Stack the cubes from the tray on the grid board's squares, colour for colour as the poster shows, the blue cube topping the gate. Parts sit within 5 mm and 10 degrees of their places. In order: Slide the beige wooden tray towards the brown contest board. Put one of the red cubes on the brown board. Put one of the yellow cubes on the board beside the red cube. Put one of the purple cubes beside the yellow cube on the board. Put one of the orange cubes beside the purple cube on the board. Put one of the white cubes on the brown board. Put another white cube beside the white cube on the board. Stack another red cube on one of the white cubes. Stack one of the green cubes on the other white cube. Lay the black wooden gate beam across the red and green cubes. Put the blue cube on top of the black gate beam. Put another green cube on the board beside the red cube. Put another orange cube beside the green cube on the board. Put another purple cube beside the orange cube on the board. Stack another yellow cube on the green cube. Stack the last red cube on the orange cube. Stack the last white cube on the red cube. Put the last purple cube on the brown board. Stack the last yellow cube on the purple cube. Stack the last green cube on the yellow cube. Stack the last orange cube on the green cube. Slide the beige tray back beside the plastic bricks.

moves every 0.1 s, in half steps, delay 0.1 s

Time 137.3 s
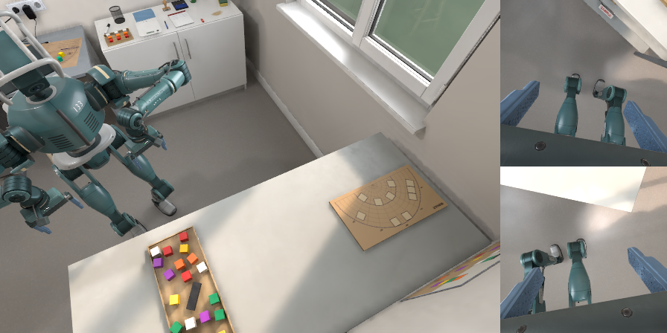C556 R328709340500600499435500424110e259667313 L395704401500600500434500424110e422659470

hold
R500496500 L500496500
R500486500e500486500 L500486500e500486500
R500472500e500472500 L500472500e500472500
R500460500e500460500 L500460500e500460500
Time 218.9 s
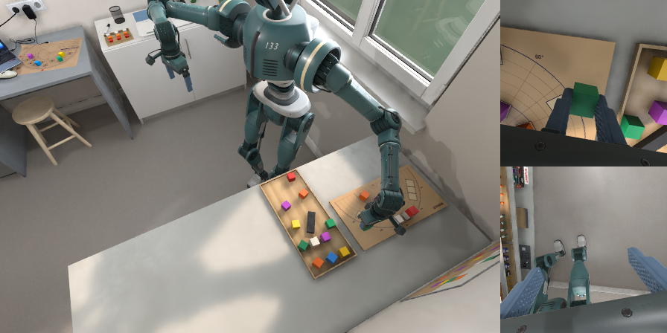C556 R420674472500600500429500570110e398631543 L604742343500600500406500467029e616679417

L599494524502492500500
L594498522502492498500
L586502522500492498500
L574508519500494498500
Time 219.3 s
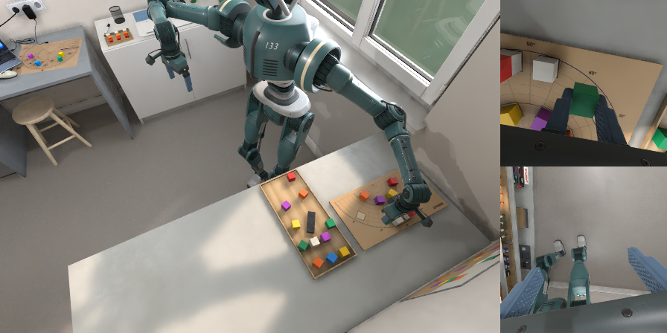C556 R420674472500600500429500570110e398631543 L625740348499600500408500461029e619677423

L552516512
L533524507500498500500
L517524504
L504520501
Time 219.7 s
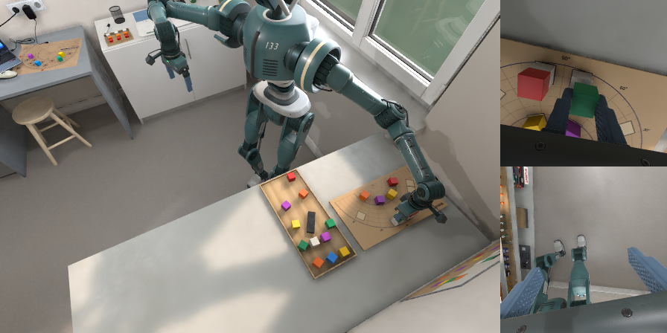C556 R420674472500600500429500570110e398631543 L637744351499600500409499458029e620677424

hold
L500504500
hold
L500502500
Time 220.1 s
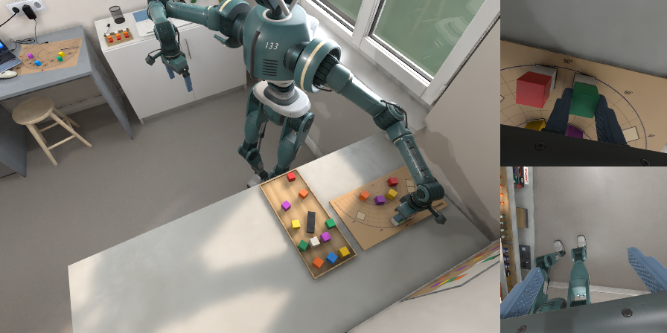C556 R420674473500600500429500570110e398631543 L638746352499600500409499458029e619677423

L500502500500500500513
hold
hold
hold
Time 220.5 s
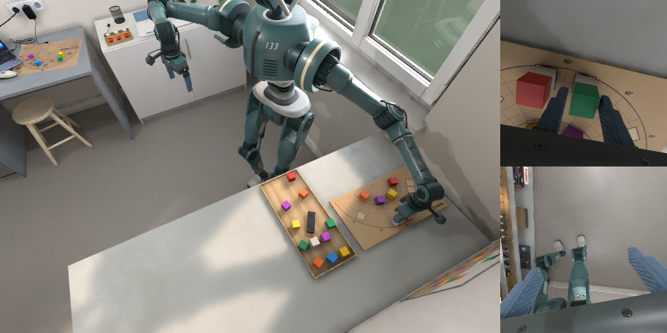C556 R420674472499600500429500570110e398631543 L638746352499600500409499458042e619677423

hold
hold
L500480500
L496460499
L480438499500504500500
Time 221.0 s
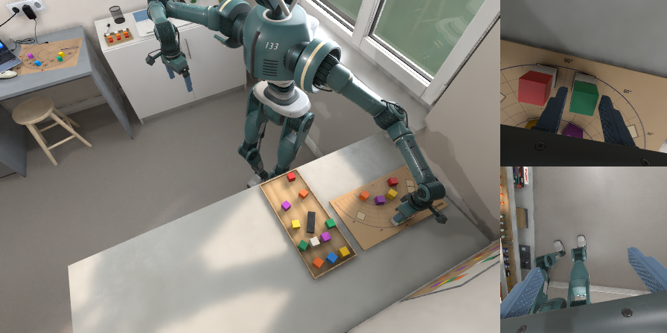C556 R420674472499600500429500570110e398631543 L638742351499600500409499458042e620676424

L458430500500508500500e517478518
L428448503500514500500
L403474502502518500500
L391494500502522500500
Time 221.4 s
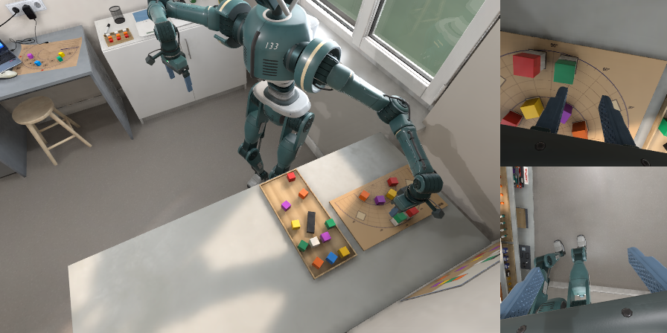C556 R420674473499600500429500570110e398631543 L624731352500600500406500467042e622674427

L389504498500522500500
L389510500500522502500
L389514500500522502500e491502477
L389516500500522502500
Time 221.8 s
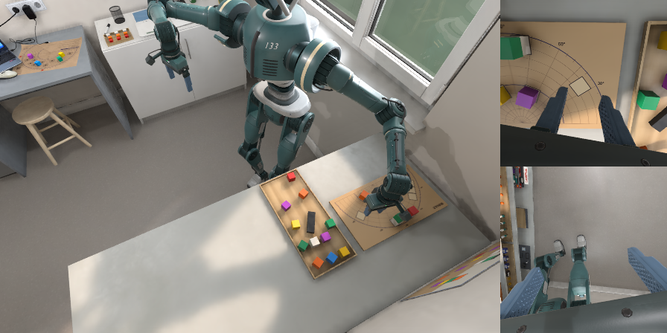C556 R420674472499600500429500570110e398631543 L603732352501600500402501481042e621676426

L391518500500522502500
L391520500500522502500
L391522500500524500500
L391524500500522500500
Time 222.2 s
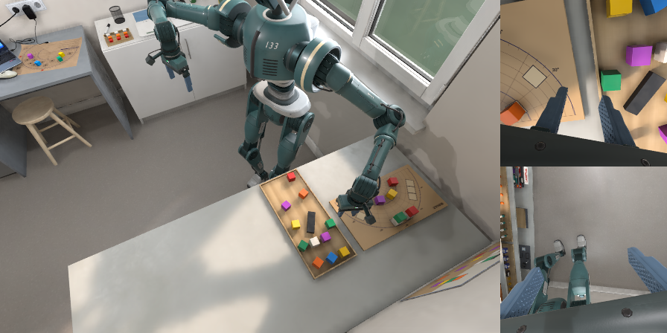C556 R420674472499600500429500570110e398631543 L577737352501600500400501499042e616676415

L395526499500522502500e469500442
L403530500500520502500
L417532498500516502500
L443530498498510502500
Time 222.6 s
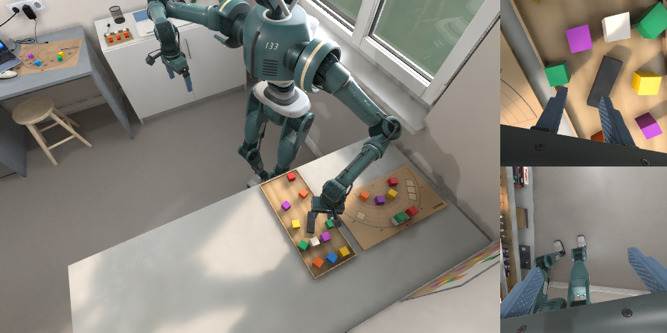C556 R420674472499600500429500570110e398631543 L558743352501600500401501512042e611677406

L467526499498506502500
L488516500
L496504501
hold
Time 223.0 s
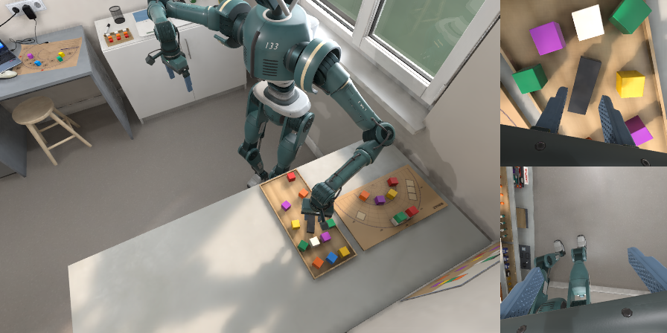C556 R420674472499600500429500570110e398631543 L552747352500600499401501516042e606680403

hold
L500508500500502500500
L500518498
L500530498
L500534498
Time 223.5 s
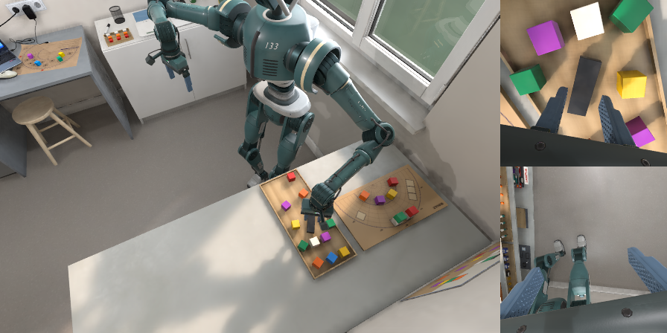C556 R420674472499600500429500570110e398631543 L552750352501600499401501517042e605682403

L500532500
L500526500
L500518500
L500510500
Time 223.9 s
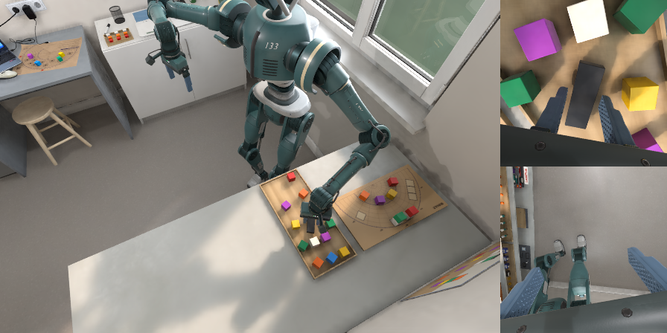C556 R420674472499600500429500570110e398631543 L552756352500600500401501517042e603685404

L500504500
hold
hold
L500500500500500500479
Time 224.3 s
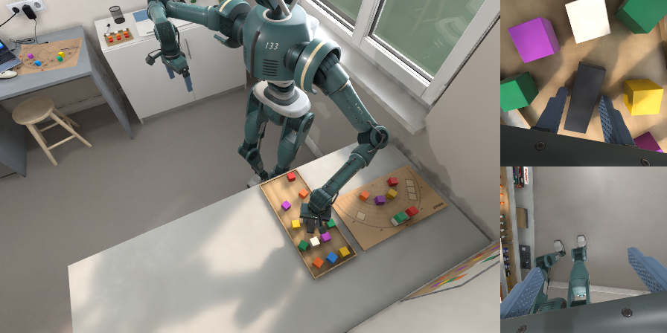C556 R420674472499600500429500570110e398631543 L552757352500600499401500517042e603685404

hold
hold
hold
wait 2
L502484500500502500500
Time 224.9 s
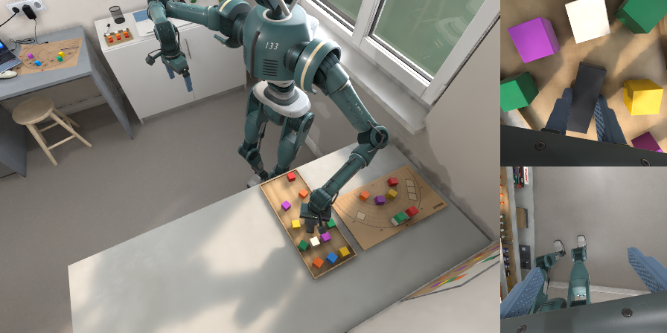C556 R420674472499600500429500570110e398631543 L552757352500600499401500517029e603685404

L512466500502504500500
L539450502502510500500
L567444504500520500500
L589448503500528500500
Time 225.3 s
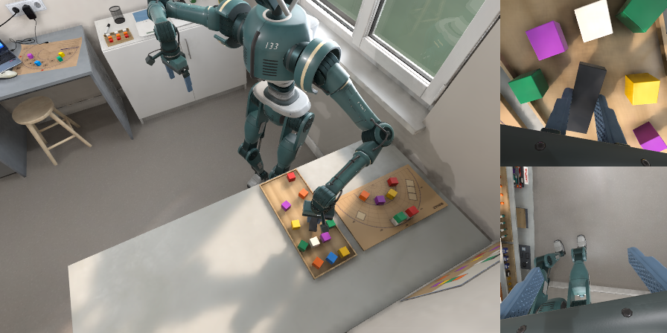C556 R420674472500600500429500570110e398631543 L557749352500600500403500523029e611676405

L602460503500530500500e549460543
L607472502500530500500e540480555
L610478504500532498500e533488556
L612482504500532498500e522504555
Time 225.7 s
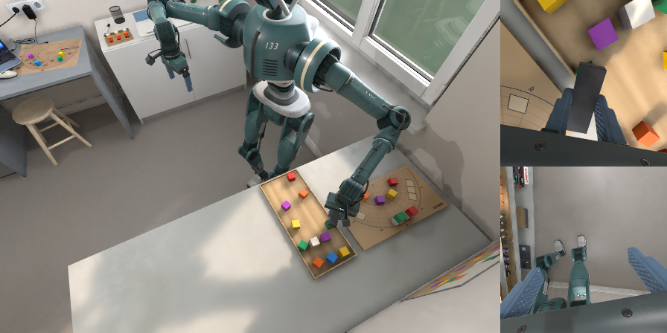C556 R420674472500600500429500570110e398631543 L576741353499600499409500541029e618670413

L612486504500532498500e514516555
L612488504502532498500e505524550
L612488504502534498500e500524540
L612492504500534498500e500516530
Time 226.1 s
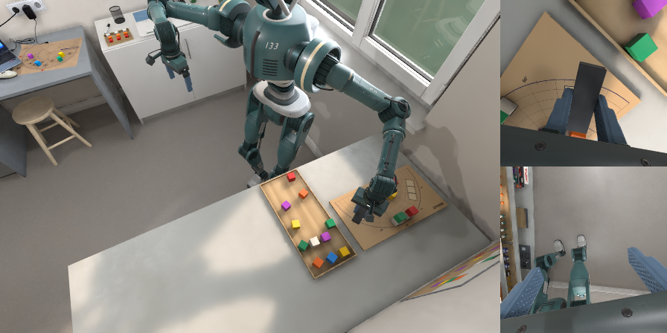C556 R420674472500600500429500570110e398631543 L603737353500600500424500565029e622674427

L612494504500532498500e501512520
L612496504500532500500e499508510
L608498504500532500500
L598502504500528498500
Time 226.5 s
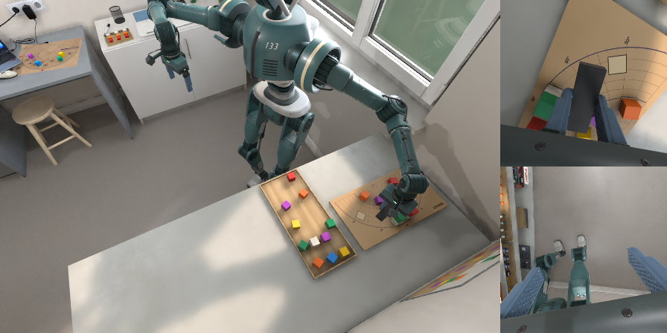C556 R420674472500600500429500570110e398631543 L626736354499600500442500581029e622675429

L585506504500524498500
L565514501500520498500
L545520501500514498500
L522522501500508498500
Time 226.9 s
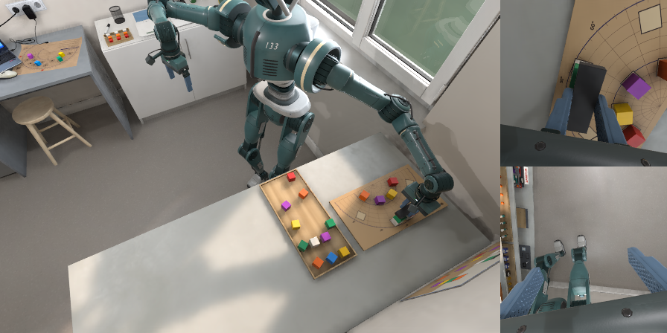C556 R420674472500600500429500570110e398631543 L642737355499600500455500589029e623672427

L508520499
L500512498
hold
L500502500
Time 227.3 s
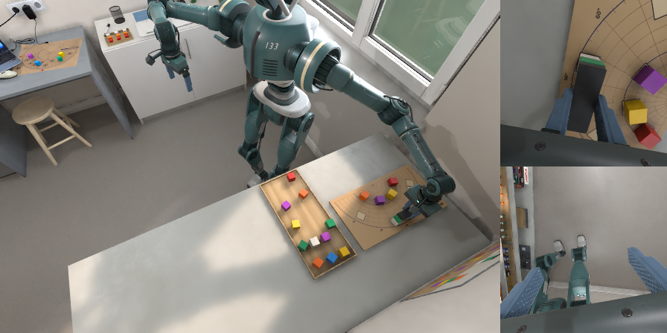C556 R420674472500600500429500570110e398631543 L644741355500600500458500591029e622673425

hold
L500502500500500500513
hold
hold
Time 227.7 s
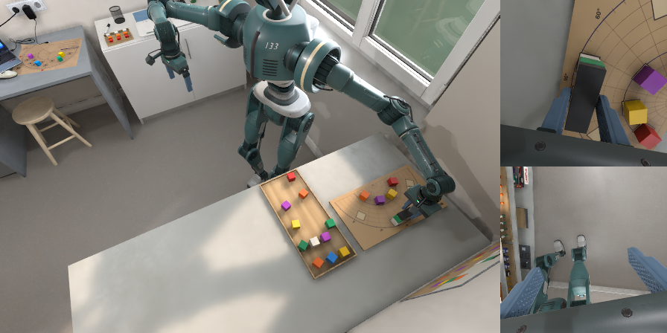C556 R420674472500600500429500570110e398631543 L645741355500600500458500591039e622673425

hold
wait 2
L500482500
L495464497
L472454486500496500500e498504498
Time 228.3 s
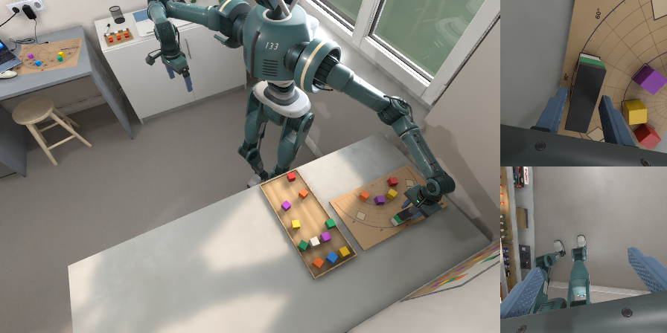C556 R420674472499600500429500570110e398631543 L644740355500600500458500591042e622673426

L443454472500490500500e490512489
L421468459500486500500
L408488453502486500500
L404504452500486502500
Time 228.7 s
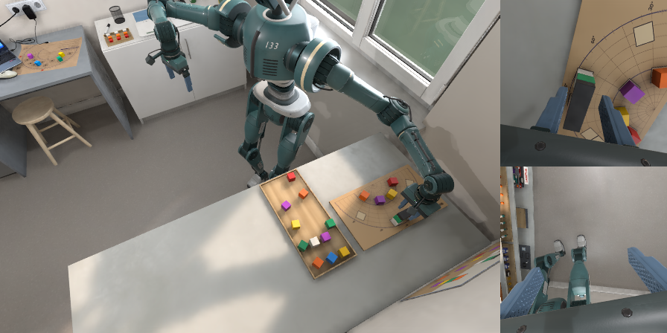C556 R420674472499600500429500570110e398631543 L634731349500600499452501588042e621674424

L404510452500484502500
L404514452500484500500
L404516450500486500500
L404520452500486502500
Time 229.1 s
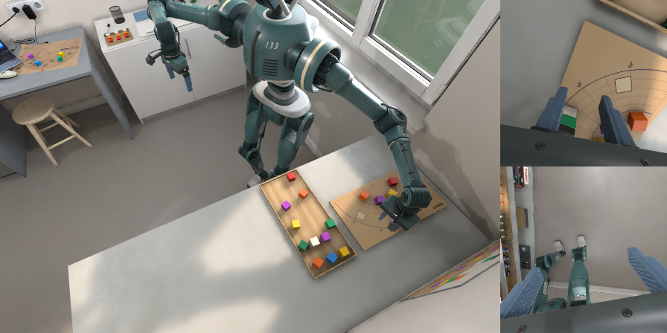C556 R420674472499600500429500570110e398631543 L613733339500600500442500582042e616676414

L406522451498484502500e465500444
L406524451498484500500
L406524453500486500500
L406524453500486502500
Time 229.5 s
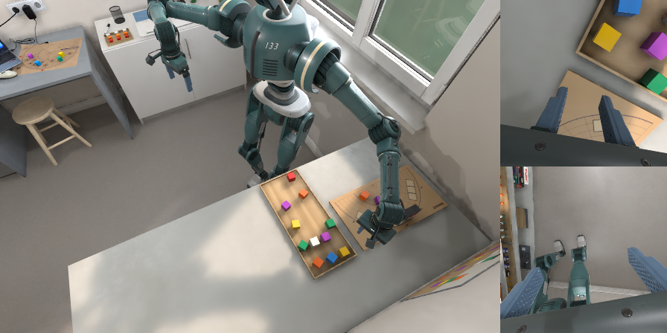C556 R420674472499600500429500570110e398631543 L593737329500600500433500575042e608676402

L408526453498486502500
L415528458498488500500
L426526462498488500500
L448522473
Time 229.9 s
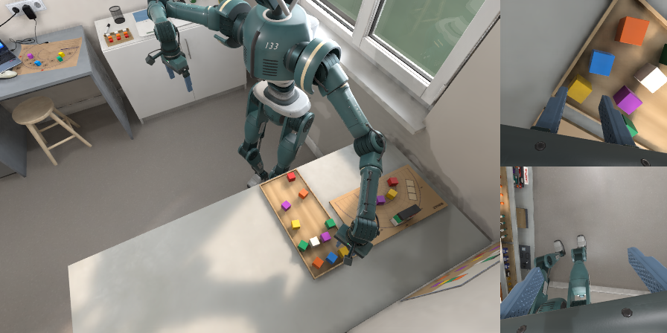C556 R420674472499600500429500570110e398631543 L574743319500600501426500567042e593680391

L469518484500496500500
L487510494
hold
L500500500
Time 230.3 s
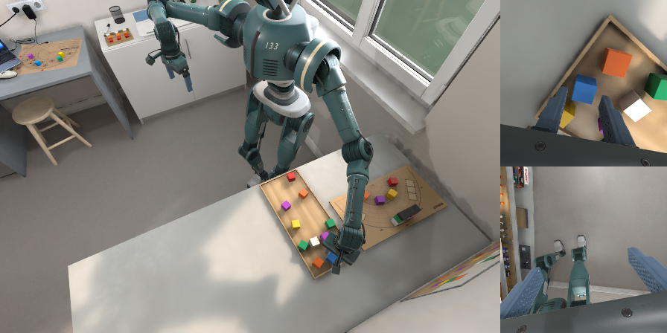C556 R420674472499600500429500570110e398631543 L566747315500600501423500564042e584683387

hold
L500502500
L500508500500502500500
L500518500500504500500
L500528500
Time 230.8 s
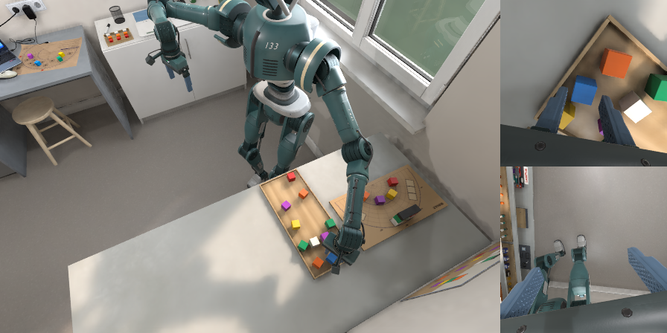C556 R420674472499600500429500570110e398631543 L566748315500600501424500565042e583683387

L500534500
L498528500
L500516500
L500508500
